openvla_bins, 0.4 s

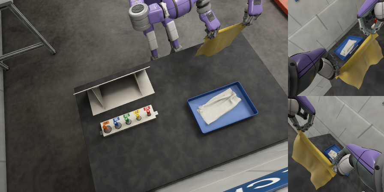R 347 -325 970, 11 40 91, 59 71 -39, 0, tips 16 42 122, 24 56 125, 6 54 125, -10 43 55. L 541 -395 979, 10 40 91, -4 -91 41, 0, tips 16 -42 123, 24 -55 125, 6 -54 125, -10 -43 56. Base. Camera 1092, -10 -38 -92

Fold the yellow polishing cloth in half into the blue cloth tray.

128 128 128 128 128 128 0 128 128 128 128 128 128 128 128 128 128 128 128 128 128 128 128 128 128 0 128 128 128 128 128 128 128 128 128 128 128 128 180 94 128
